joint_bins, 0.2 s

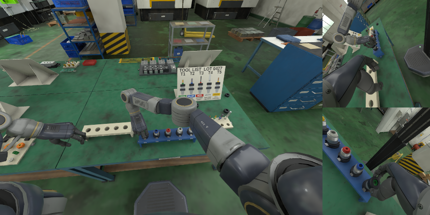R joints -23 74 -85 25 98 -109 -148, 428 73 145, 0 0 -100, -95 -32 0, 34, tips 15 23 124, 24 72 125, 6 72 125, -10 40 65, -21 39 58. L joints 94 61 -71 96 99 -101 -73, 341 374 253, 0 0 -100, -25 97 0, 40, tips 15 -19 124, 24 -74 125, 7 -74 125, -10 -40 66, -21 -39 60. Torso joints 733. Base. Camera 111 -4 740, 64 -6 -77, -9 -100 0

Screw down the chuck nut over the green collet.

140 125 136 138 132 136 154 47 128 132 125 127 126 127 128 126 127 128 128 127 128 129 127 128 128 128 128 128 128 128 107 128 128 128 128 128 128 128 128 128 128 128 128 128 128 128 128 128 128 128
